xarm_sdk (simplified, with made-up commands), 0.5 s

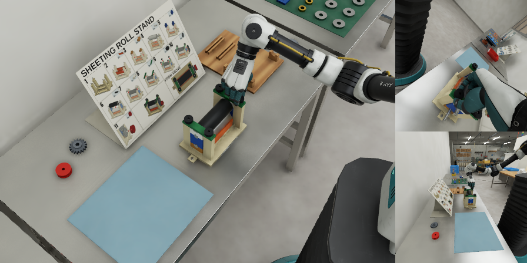R 450 -376 150, 1 0 -100, 15 99 0, 11, tips 17 29 124, 16 66 125, 6 43 73, -10 41 65, -21 39 59. Base. Camera 299 501 1233, 18 -54 -82, -95 -31 0
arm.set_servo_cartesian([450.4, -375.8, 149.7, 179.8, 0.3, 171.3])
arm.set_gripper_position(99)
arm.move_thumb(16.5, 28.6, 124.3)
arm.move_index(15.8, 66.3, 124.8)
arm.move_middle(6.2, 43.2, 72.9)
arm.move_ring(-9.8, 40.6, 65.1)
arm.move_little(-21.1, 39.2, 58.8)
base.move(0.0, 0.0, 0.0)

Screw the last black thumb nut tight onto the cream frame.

arm.set_servo_cartesian([447.9, -376.8, 149.8, 180.1, -0.3, 119.6])
arm.set_gripper_position(3)
arm.move_thumb(16.7, 50.7, 116.6)
arm.move_index(18.2, 45.9, 118.1)
arm.move_middle(6.6, 43.3, 67.4)
arm.move_ring(-9.7, 40.7, 59.3)
arm.move_little(-21.0, 39.5, 54.6)
base.move(0.2, 0.1, 0.0)
